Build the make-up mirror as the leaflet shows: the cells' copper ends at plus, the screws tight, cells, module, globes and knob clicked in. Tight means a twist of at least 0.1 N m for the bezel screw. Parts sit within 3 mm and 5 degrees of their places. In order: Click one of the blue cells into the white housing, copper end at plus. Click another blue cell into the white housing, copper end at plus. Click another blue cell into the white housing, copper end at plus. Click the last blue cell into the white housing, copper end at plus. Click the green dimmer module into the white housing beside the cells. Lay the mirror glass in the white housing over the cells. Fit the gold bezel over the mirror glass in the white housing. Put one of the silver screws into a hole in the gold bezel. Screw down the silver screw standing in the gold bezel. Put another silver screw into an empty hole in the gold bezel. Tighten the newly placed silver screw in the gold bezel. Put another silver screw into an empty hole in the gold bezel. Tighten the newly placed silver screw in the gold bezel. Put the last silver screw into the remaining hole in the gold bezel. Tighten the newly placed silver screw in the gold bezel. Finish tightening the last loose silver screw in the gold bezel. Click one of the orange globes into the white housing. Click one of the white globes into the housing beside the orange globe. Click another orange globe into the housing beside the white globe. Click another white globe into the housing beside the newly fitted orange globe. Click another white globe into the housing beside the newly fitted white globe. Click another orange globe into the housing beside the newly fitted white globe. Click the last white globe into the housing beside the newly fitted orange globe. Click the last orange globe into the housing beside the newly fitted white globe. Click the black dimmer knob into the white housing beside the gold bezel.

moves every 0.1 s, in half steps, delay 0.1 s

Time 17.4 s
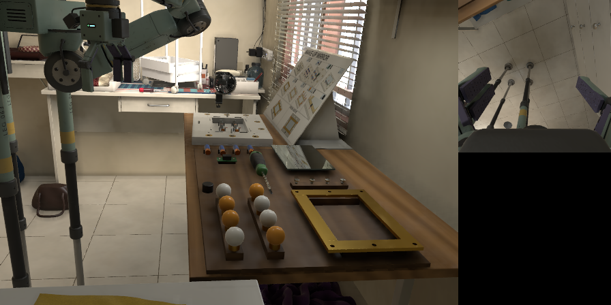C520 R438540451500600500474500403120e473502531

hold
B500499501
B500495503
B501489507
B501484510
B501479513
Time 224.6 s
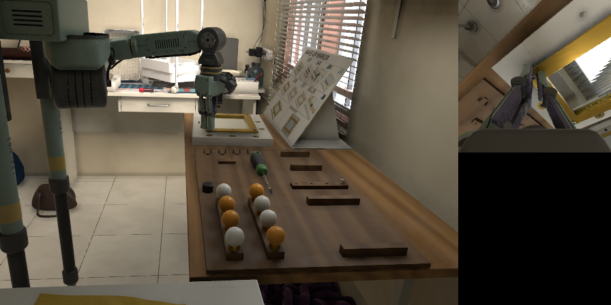C520 R489580534500600500564500577006e401532552

R500502498500620500500
R500502498500622500500e496492499
R500502498500614500500
R500502498500570500500
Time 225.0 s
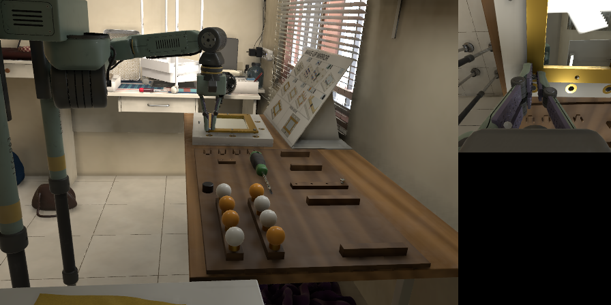C520 R489580534500600500600500497006e401531552

R500502498500526500500
hold
hold
R500502500500498498510
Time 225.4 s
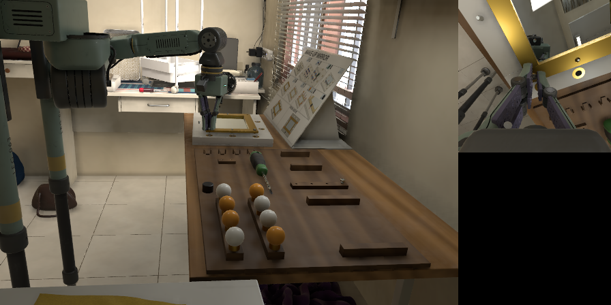C520 R489580533500600500594500466006e402532552

R500500500500492498507
R500500500500452500500
R498502500500410502500
R500500502500392500500
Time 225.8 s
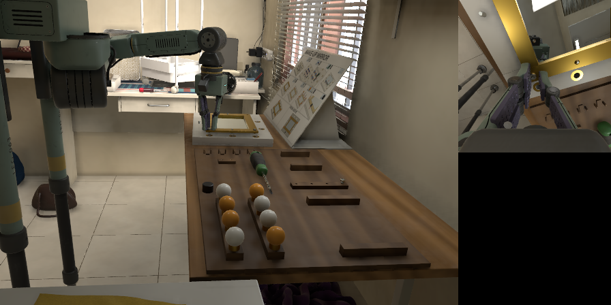C520 R489580533500600500598500481013e401531552

R500500502500386500500
R500500502500386500500
R500500502500388500500
R498500502500388500500
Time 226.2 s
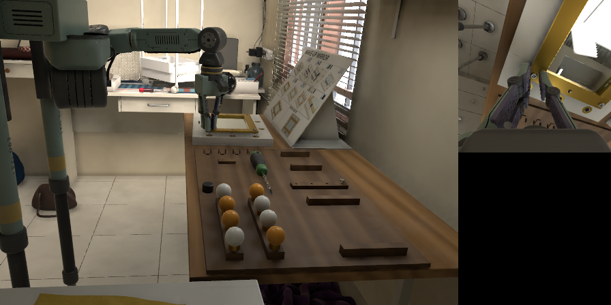C520 R489580534500600500581500558013e401525551

R498502502500388500500
R498502500500390498500
R498502500500388498500
R500502500498390500500
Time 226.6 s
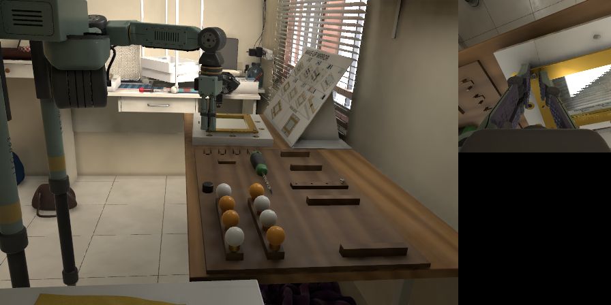C520 R488580534500600500511500599014e399518549

R500502502498396500486
R500502502500436500500
R500502502502476500500
R500502500
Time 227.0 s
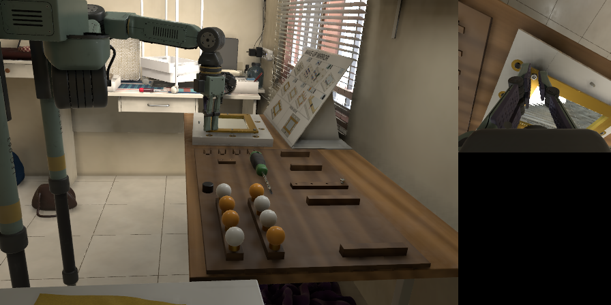C520 R488580534501600500445501584009e399512547

R500502500500500500500
hold
R500502500500508500500
R500502500500546500500
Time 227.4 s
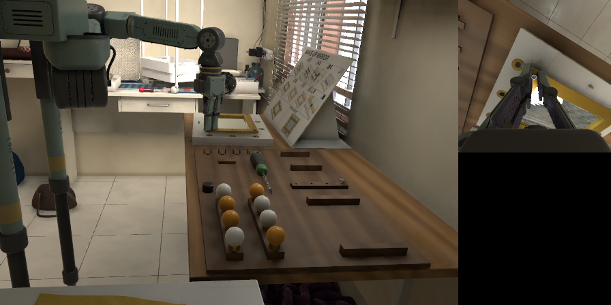C520 R488580534501600500443500582007e399512547

R502502500500588500500
R502502500500608500500
R502502500500614500500
R502502500502616500500
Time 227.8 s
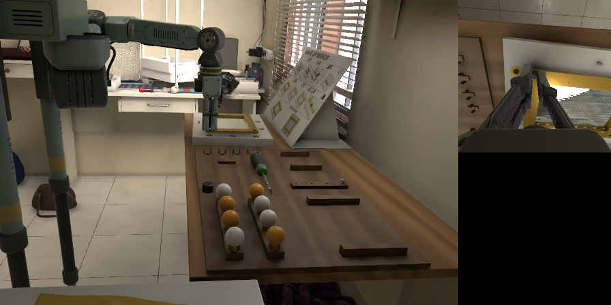C520 R488580534501600500492500600007e399517549

R502502500502616500500
R502502500500612500500
R502502498500614500500
R502502498500614500500
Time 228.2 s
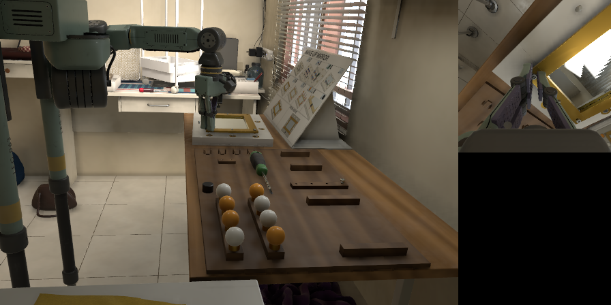C520 R489580534500600500569500572007e400524550

R500502498500616500500
R500502498500614500500
R500502498500604500500
R500500498500566500500
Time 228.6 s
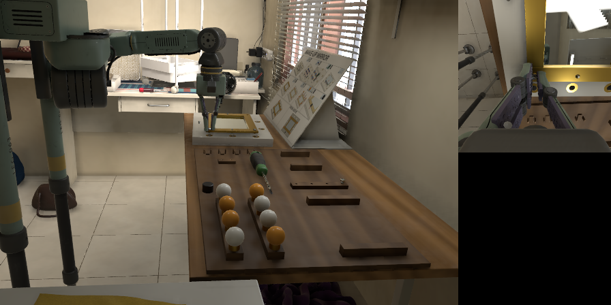C520 R489580533500600500600500496007e401530552

R500500500500526500500
hold
R500500500500502500500
hold
R500500500500500500510
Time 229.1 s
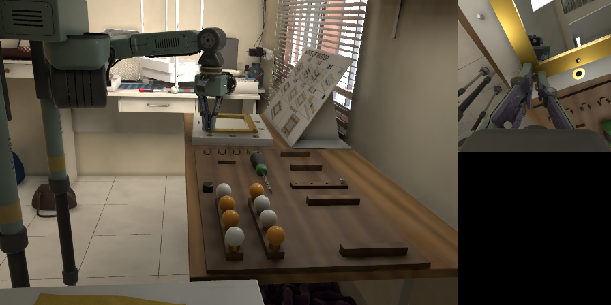C520 R489580533500600500595500468007e401531552

R500500500500500500506
R500500500500494500500
R500500500500454500500
R498500502500412500500
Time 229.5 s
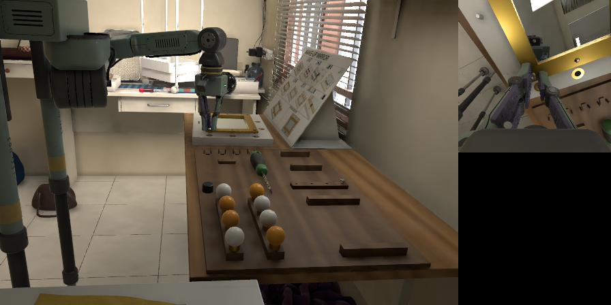C520 R489580533500600500595500469013e401531552

R500500502500394500500
R500500502500388500500
R500500502500388500500
R500500502500388500500
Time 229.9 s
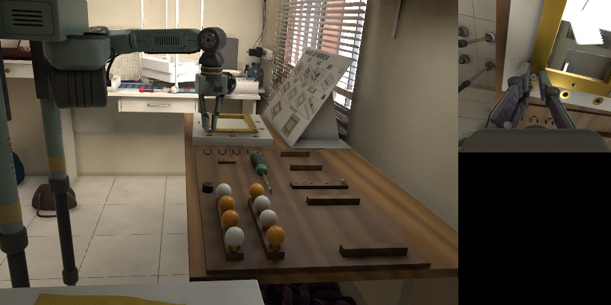C520 R489580534500600500592500540013e400526551

R500500500498390500500
R498500500498390500500
R498500502500390500500
R498502500500388500500
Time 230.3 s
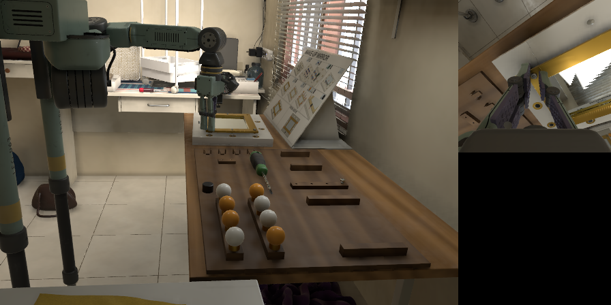C520 R489580534500600500532500595013e400520550

R500502500500388500500
R498502500500398500487
R498502502500436500500
R500502502
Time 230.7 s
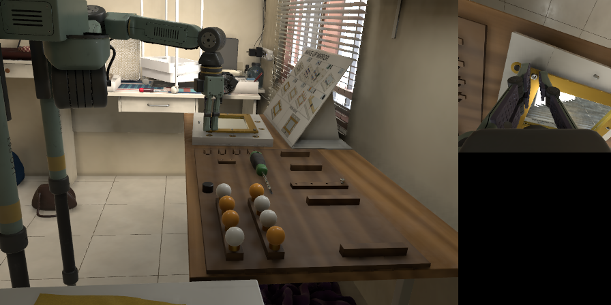C520 R488580534500600500453500588012e399512547

hold
hold
hold
R500502500500508500500
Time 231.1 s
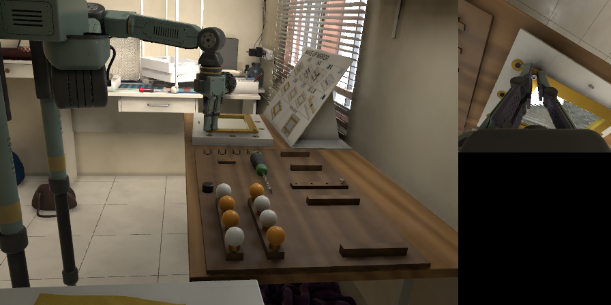C520 R488580534500600500444500583007e399511547

R502502500500546500500
R502502500500586500500
R502502500500606500500
R502502500500612498500
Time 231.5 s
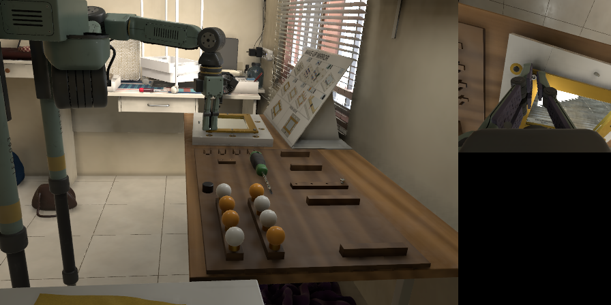C520 R488580534500600500475500597006e399515548

R502502498500616498500
R502502498500612500500
R502502498500614500500
R502502498500608500500
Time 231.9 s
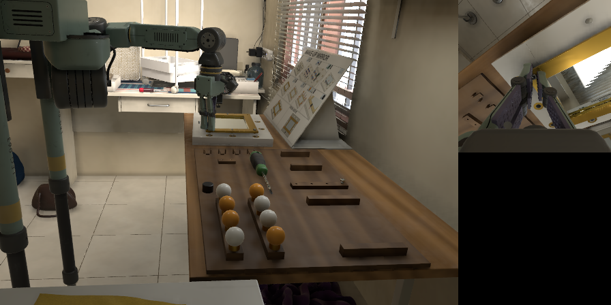C520 R489580534500600500554500584006e400522550

R500500500500468500500
R500500502500422500500
hold
hold
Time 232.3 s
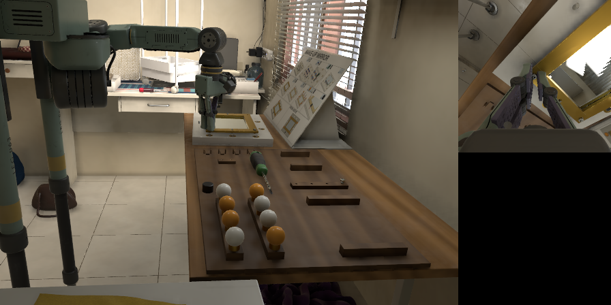C520 R489580534500600500560500580007e400522550

hold
R500500500500522500500
R500500500500542500500
R500500500500548500500
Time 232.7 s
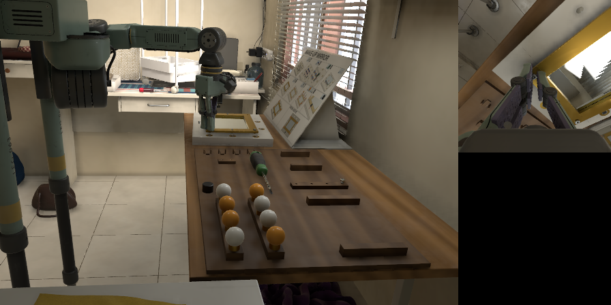C520 R489580534500600500563500578007e400522550

R500500500500546500500
R500500500500530500500
hold
hold
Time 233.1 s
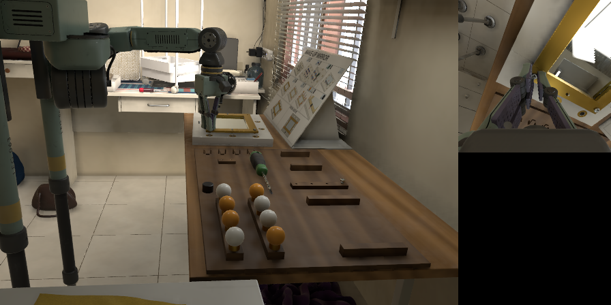C520 R489580534500600500583501556008e400525551

R500500502500502498510
R500500502500502500504
R500500502500508500500
R500500502500546500500
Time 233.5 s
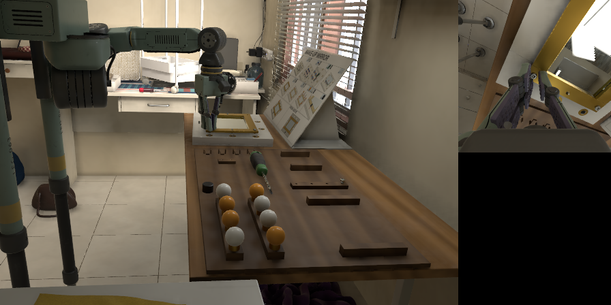C520 R489580534500600500583500555012e400525551

R500500502500590500500
R500498502500612500500
R500498500500616500500
R500496502502616500500
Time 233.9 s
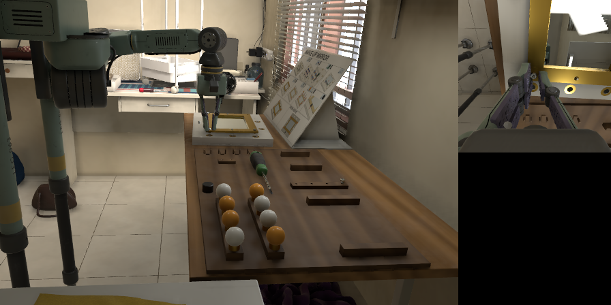C520 R489580533500600499600500503012e401529552

R500496500500608500500e500508502
R500498498500570500500
R500500498500526500500
hold
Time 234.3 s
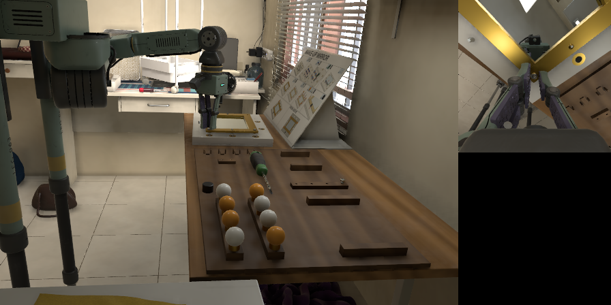C520 R489579534500600500577500436013e402531552

R500500500
R500494500
R503470496500498500500
R509448487500496500507e511448494
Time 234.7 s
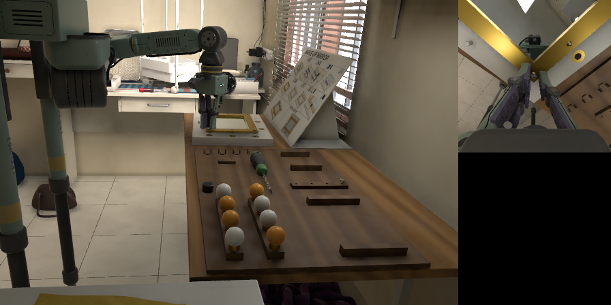C520 R489579533500600500575500434013e402531552

R528456461500490500500e533440496
R549478434500482500500
R563494418500478500500
R563500416500478500500
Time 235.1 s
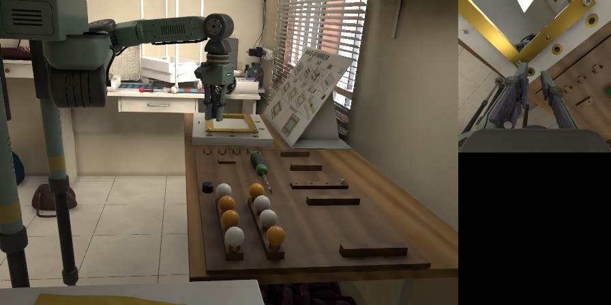C520 R495570525500600500580500440020e409521552

R561500418500480500500
R561500418500480498500
R563500416498478498500
R563500416498478498500
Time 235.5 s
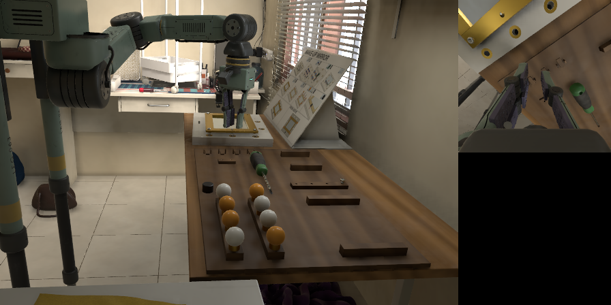C520 R508570507500600501589501454020e429516550

R563500416500478500500
R565500419500478500500
R566500423498478498500
R569500426498480498500
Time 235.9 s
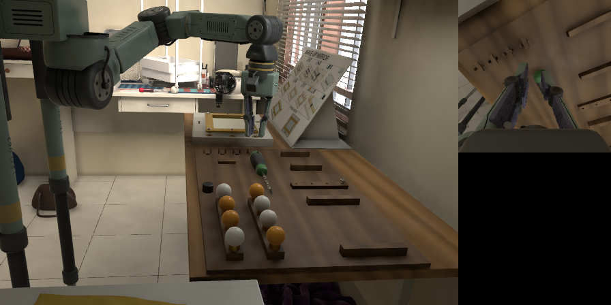C520 R522570489499600501595501469020e451511543

R574500431500480498500e592516455
R578500434500478498500e591524450
R582502436500478498500
R583500439500478498500
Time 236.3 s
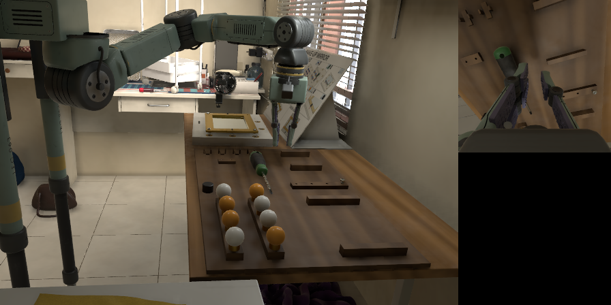C520 R538570474499600500599501485020e471513533

R583500439500478498500
R583500441498480498500
R582504443498480498500
R577510448500480498500
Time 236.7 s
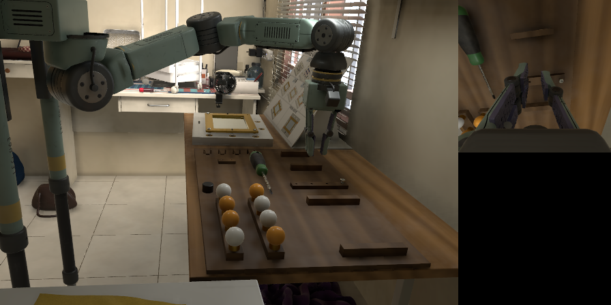C520 R556570460499600500600501501020e487514518

R552526463500486498500
R525538485
R508528500
R502510502
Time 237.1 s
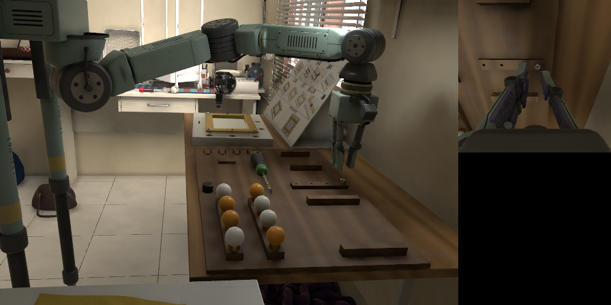C520 R568575452499600500599501512020e496517506

R500500500500500498500
R500500500
R502504500
R504518503
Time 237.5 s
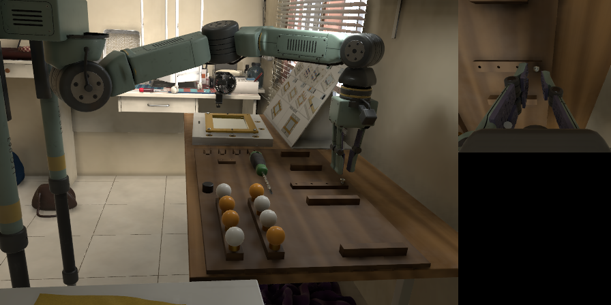C520 R568577452500600500599500512020e496518506

R505532505
R506532503500498500500
R504524503
R500512500
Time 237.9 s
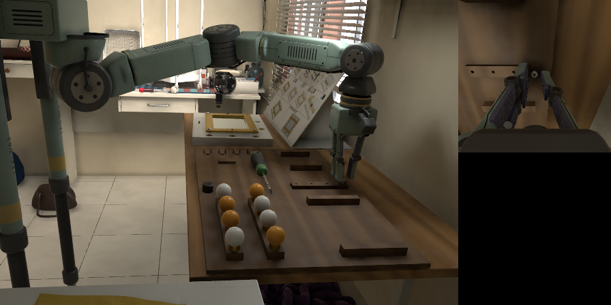C520 R569582453500600500599500512020e497520507

hold
hold
R500500500500500500480
hold
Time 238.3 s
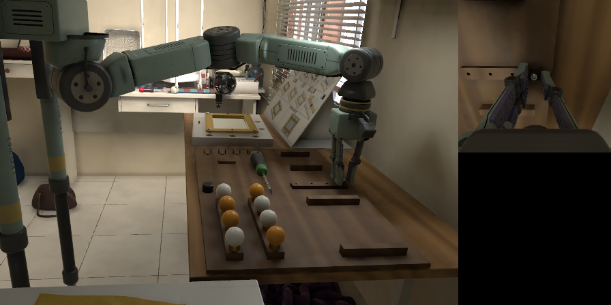C520 R569583453500600500599500513020e497521507

hold
hold
hold
hold
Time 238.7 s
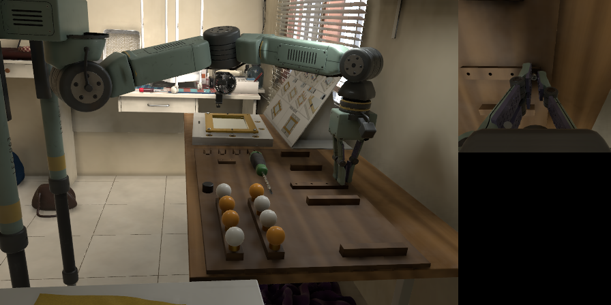C520 R569583453500600500599500513008e497521507

hold
hold
hold
hold
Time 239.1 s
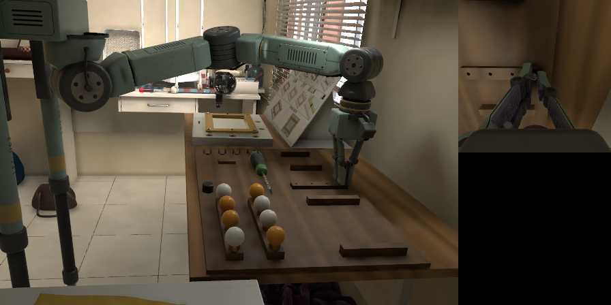C520 R569583453500600500599500513008e497521507

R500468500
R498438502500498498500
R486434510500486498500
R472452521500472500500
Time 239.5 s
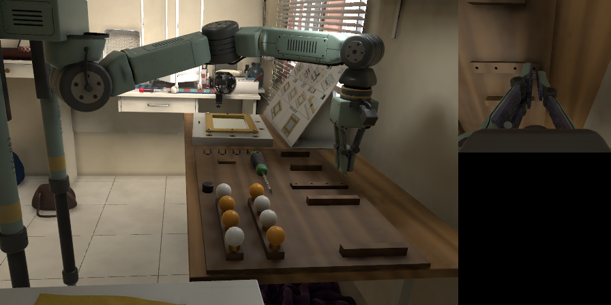C520 R568575453501600500599499514007e496518507

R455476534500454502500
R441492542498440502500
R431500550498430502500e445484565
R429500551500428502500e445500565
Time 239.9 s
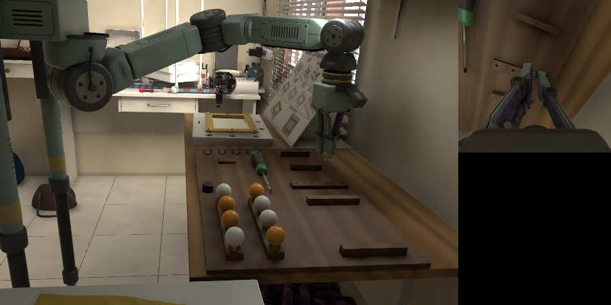C520 R558570461501600500587499550008e488512515

R427500551500426502500e439498562
R424502555500422502500e435504563
R428500555500424502500e436510559
R434502558498424502500e431502552
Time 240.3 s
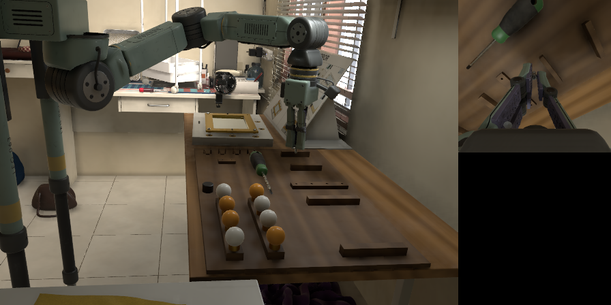C520 R542570472501600500547499588008e475511529

R443500562500424502500e427486541
R451500566500424502500e434500538
R464500572500426502500e439518539
R474502581500426500500e441510531
